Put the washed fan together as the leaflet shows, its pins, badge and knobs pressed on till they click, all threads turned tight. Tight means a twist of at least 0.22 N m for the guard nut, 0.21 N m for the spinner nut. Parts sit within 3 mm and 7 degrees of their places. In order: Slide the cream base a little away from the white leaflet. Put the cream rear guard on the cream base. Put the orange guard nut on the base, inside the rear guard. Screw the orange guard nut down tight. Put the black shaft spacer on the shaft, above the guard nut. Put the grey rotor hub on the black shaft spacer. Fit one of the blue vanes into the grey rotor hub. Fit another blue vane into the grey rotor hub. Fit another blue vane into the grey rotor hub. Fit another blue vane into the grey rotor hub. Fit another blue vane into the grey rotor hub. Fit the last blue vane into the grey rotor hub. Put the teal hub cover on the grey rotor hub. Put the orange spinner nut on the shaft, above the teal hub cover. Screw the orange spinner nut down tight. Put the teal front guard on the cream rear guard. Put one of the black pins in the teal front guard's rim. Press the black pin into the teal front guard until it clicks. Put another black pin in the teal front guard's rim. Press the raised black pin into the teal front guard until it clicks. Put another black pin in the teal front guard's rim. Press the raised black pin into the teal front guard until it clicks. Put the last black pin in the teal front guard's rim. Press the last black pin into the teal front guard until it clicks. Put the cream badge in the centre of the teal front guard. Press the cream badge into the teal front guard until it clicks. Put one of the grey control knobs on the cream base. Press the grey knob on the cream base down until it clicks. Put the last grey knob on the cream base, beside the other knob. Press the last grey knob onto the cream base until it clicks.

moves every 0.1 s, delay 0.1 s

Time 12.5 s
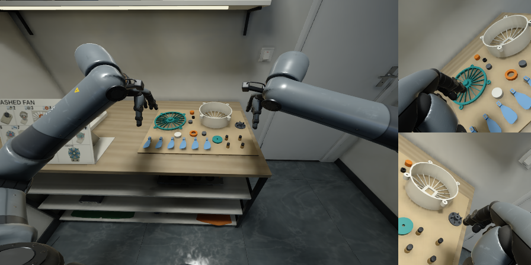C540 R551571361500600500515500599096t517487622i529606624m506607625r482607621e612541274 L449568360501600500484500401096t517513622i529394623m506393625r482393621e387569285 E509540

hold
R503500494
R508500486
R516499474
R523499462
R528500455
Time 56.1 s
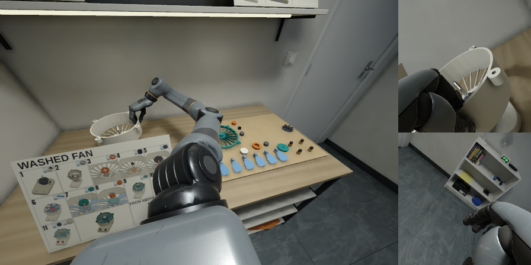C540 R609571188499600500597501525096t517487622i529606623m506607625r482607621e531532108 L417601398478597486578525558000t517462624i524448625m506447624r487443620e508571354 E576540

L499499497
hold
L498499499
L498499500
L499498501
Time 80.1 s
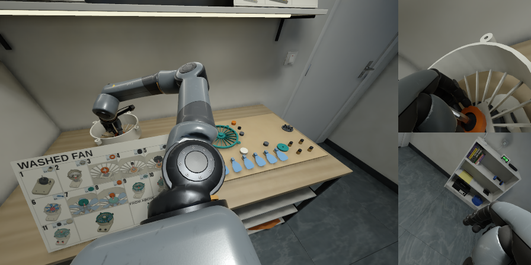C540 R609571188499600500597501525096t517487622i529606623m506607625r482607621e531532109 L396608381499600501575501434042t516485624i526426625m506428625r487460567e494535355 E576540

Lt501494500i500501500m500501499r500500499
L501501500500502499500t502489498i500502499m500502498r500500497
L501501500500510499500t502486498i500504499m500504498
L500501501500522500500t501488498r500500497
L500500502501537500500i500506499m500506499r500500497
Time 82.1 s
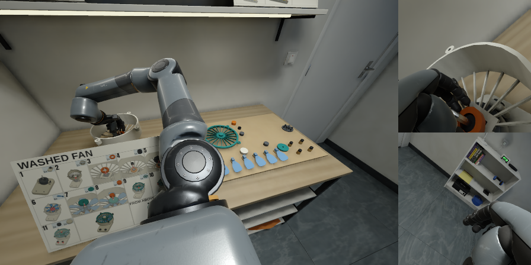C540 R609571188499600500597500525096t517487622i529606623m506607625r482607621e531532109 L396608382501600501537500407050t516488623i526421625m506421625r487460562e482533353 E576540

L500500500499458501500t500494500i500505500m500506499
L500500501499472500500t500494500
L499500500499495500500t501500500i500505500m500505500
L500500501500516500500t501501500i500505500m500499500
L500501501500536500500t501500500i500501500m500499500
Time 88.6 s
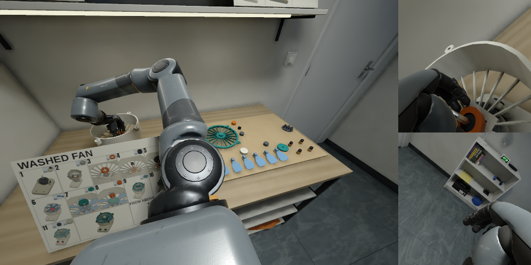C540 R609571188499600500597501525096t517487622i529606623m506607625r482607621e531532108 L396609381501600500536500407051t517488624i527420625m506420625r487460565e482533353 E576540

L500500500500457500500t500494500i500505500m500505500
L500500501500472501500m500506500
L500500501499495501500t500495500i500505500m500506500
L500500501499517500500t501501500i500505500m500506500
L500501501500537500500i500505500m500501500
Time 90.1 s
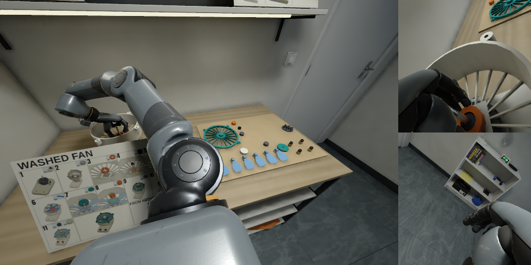C540 R609571188499600500597501525096t517487622i529606623m506607625r482607621e531532108 L396609381500600500443500418043t516484624i526425625m506425625r487459565e456534342 E576540

L501499501499451500500t501505500i501495500m500494500
L500500500499445500500t501503500r500500501
L500501500500445500500t501501500e552503520
L499500500499445501500t500498500m500499500r500500501
L500501500499446501500t500496500i500503500m500504500
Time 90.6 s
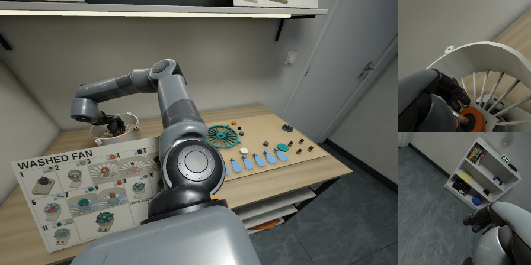C540 R609571188499600500597501525096t517487622i529606623m506607625r482607621e531532108 L395609381501600500537500407051t517488624i527420625m506420625r487460566e482533353 E576540

L501500500500457501500t500494500i500505500m500506500
L500499500500472501500t500495500m500506500
L499500500499495500500t500496500i500505500m500506500
L500500501499517500500t500501500i499505500m500501499
L500500501500537500500i499506500
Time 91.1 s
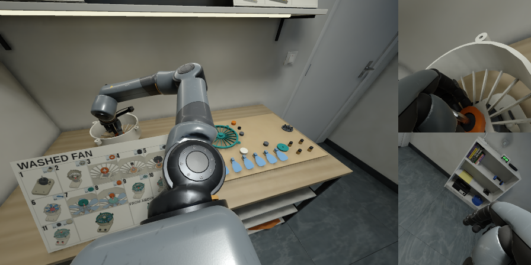C540 R609571188499600500597501525096t517487622i529606623m506607625r482607621e531532108 L396609381500600500564500423041t517484624i526426625m506426625r487460566e490535355 E576540

L500501500501549500500t500496500i500501500m500503499
L500500500501554500500t500491499i500502499m500506499r500500498
L501500499501556499500t501487498i500504499m500506499r500500497
L500500499501557499500
L500500499501555499500t500491499
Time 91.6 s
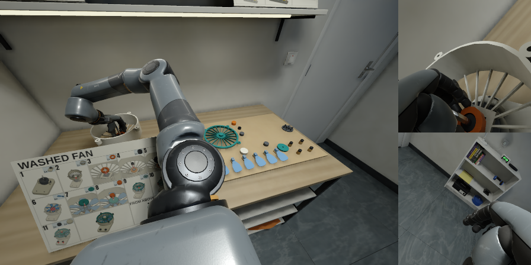C540 R609571188499600500597501525096t517487622i529606623m506607625r482607621e531532108 L396609382500600500472500404040t517482624i526426625m506427625r487459564e464532347 E576540

L499499499501543500500t500498500i500501500m500502500r500500501
L499500499500527500500t500501500i500499500m500499500
L500500499500504500500t500502500i500499500m500499500
L500500499500483500500t500503500i500499500m500498500r500500501
L500500500500464500500t500503500i500498500m500498500
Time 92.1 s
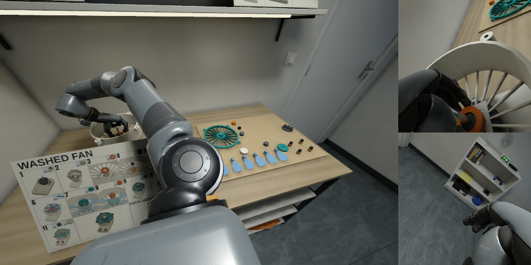C540 R609571188499600500597501525096t517487622i529606623m506607625r482607621e531532108 L396609381500600500444500417044t517484624i526424625m506424625r487459565e456534342 E576540

L501500501499451500500t500503500i500497500m500497500
L501500501499445500500t500501500i500496500m500496500
L500500501499445500500r500500501
L500500500499445500500i500499500
L500500500499447501500t500496500i500504500m500504500r500500501
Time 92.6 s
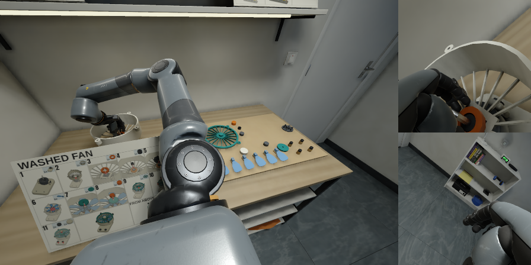C540 R609571188499600500597501525096t517487622i529606623m506607625r482607621e531532108 L396609381501600500537499407050t517487624i527420625m506420625r487460566e481533353 E576540

L500500500500457501500t500494500i500505500m500506500
L500500500500470501500i499506500
L499500501499484501500t499500500i499506500m500506500
L499500501t500499499i500502499m500502499
L500500500500500500500t501494499i500503499m500503499r500500499
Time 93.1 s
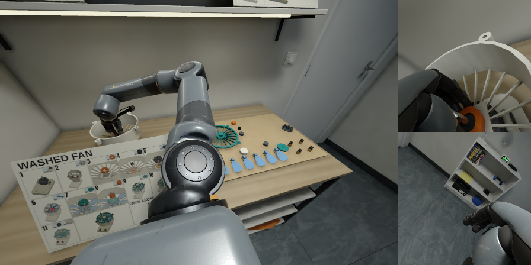C540 R609571188499600500597501525096t517487622i529606623m506607625r482607621e531532108 L395609381500600500576501434042t516485624i526426625m506427625r487460566e493534355 E576540

Lt501488498i500503499m500503498r500500497
Lt501488499i500504500m500504499
L500500500500502500500i500505500m500505499r500500497
L500500500500510500500i500506499r500500497
L500500500500522500500
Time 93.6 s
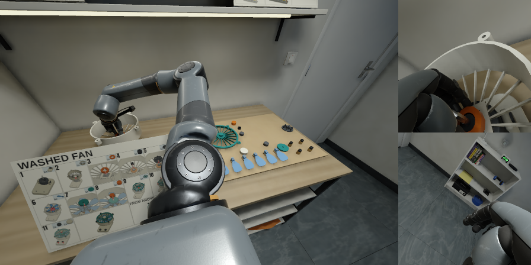C540 R609571188499600500597501525096t517487622i529606623m506607625r482607621e531532108 L396609381500600501571501430040t517482624i526426625m506426625r487459562e492534355 E576540

L500500500500537500500r500500497
L500500500500549500500
L500500500501554500500r500499497
L500500500501556499500
L500500500501557499500
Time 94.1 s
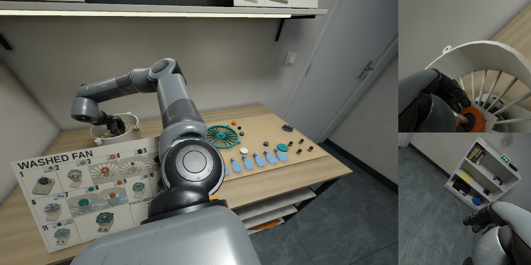C540 R609571188499600500597501525096t517487622i529606623m506607625r482607621e531532109 L396609382500600499494499400040t517482624i526426625m506427625r487459558e470532349 E576540

L499499499501555499500t500492499i500504500m500503499
L499499499501543499500t500497500i500501500m500501500
L499499499501528500500t500501500i500499500m500499500r500500501
L500499500501505500500t499502500m500499500
L500500500500484500500t499502500i500499500m500498500
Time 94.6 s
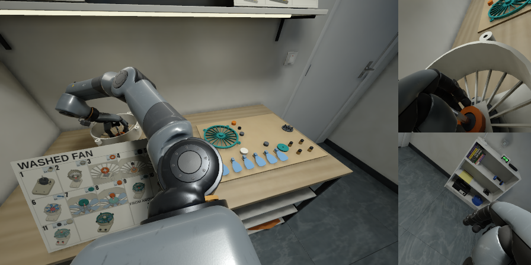C540 R609571188499600500597501525096t517487622i529606623m506607625r482607621e531532108 L396609381500600500437500423043t518484624i526424625m506425625r487458558e454535341 E576540

L500500500499465500500t500503500i500498500m500498500
L500500501499451500500t500503500i500496500m500496500
L501500501500445500500m500496500r500501501
L500500500500445500500t500501500i500498500r500501504
L500500500499445500500r500501505e554505516
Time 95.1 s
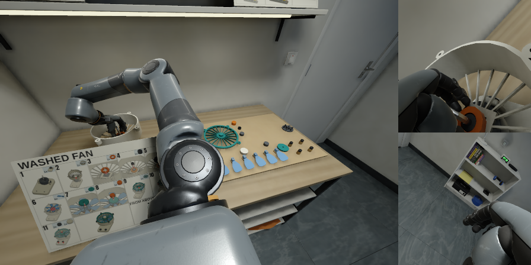C540 R609571188499600500597501525096t517487622i529606623m506607625r482607621e531532108 L396609381501600501517500401050t517487624i527420625m506420625r487459560e476532351 E576540

L500500500499447500500t500496500i500503500m500504500r500500507
L500501500499457501500t500494500i500505500m500506500
L500500501499471501500i500505500
L500500501500495501500t500501500i499506500m500506500
L500501501500517500500i499506500m500506500
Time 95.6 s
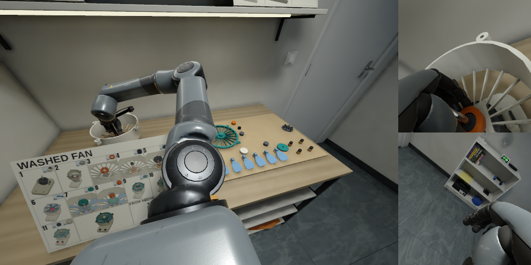C540 R609571188499600500597501525096t517487622i529606623m506607625r482607621e531532108 L395609381500600501571501429042t517484624i526425625m506426625r487459567e492534355 E576540

L500501501500536500500t500499500i500501500m500501500
L500500500500549500500t500494499i500501499m500501498r500500499
L500500499500555500500t500488498i500502499m500502498r500500497
L500500500501557499500t500486498i500504499m500504498
L501500500501557499500t500489499i500506499m500505499r500500497
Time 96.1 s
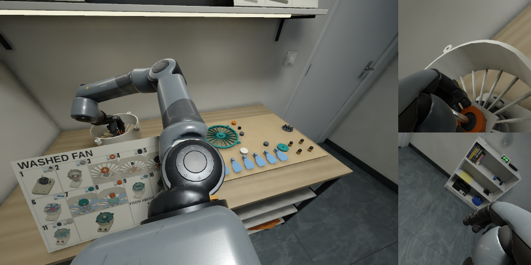C540 R609571188499600500597501525096t517487622i529606623m506607625r482607621e531532109 L396609381500600500493500400039t517482623i526426625m506428624r487459565e470532349 E576540

L501500500501554499500t500492499i500505499m500504499
L500500499501543499500t500498500i500502500m500501500r500500501
L500500499501529500500t500501500i500499500m500499500
L500500499500505500500t500502500i500498500m500498500
L500500500500483500500t500502500i500498500m500498500
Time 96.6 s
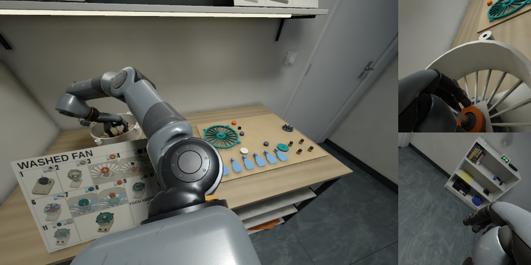C540 R609571188499600500597501525096t517487622i529606623m506607625r482607621e531532108 L396609381500600500436500423042t517484623i526425625m506426624r487459565e454535341 E576540

L501499501500464500500t500503500i500498500m500498500
L501499501499451500500t501503500i500497500m500497500
L500500500499446500500t501503500
L500500500500445500500t500501500i500498500m500497500r500500501
L500500500499445500500t500499500e554504516
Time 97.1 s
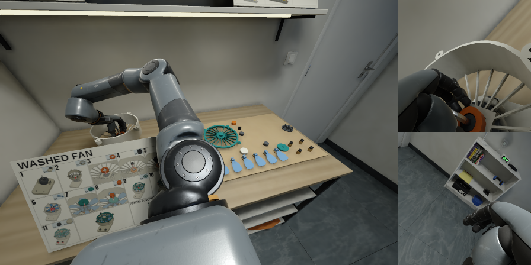C540 R609571188499600500597501525096t517487622i529606623m506607625r482607621e531532108 L396609381501600500517500401049t517488623i526422625m506422625r487459565e476532351 E576540

L500500500499446500500t500496500i500503500m500503500r500500502
L500501500499458501500t500494500i500505500m500505500
L500500501500472501500m500505500
L500500501500495501500t500495500i500505500m500502500
L500500501499517500500t500501500i500505500m500499500
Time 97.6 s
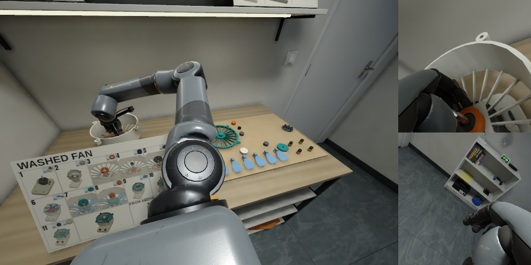C540 R609571188499600500597501525096t517487622i529606623m506607625r482607621e531532108 L395609381500600501571501429041t517483624i526426625m506426625r487459567e492534355 E576540

L500501501499536500500t500499500i500501500m500501500
L500501500500549500500t500494499i500502499m500503499r500500499
L500500499501555500500t500489499i500503499m500505499r500500497
L500499499501557499500t500488499i500505499m500505499
L500499499501556499500i500506500m500505499r500500497
